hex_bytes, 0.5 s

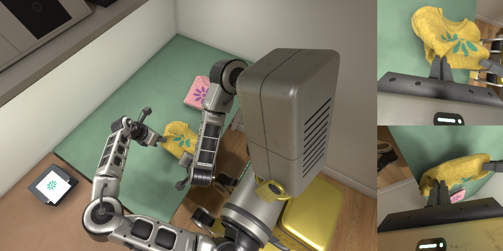R 0 724 281, -11 81 58, -87 -36 34, 4. L -123 724 363, 52 84 19, 71 -29 -65, 4. Base. Camera 1595, -2 86 51, 100 2 0

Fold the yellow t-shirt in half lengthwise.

A167C589A8158DB86CFDD5E97C789A7A37207A8FFF800800800
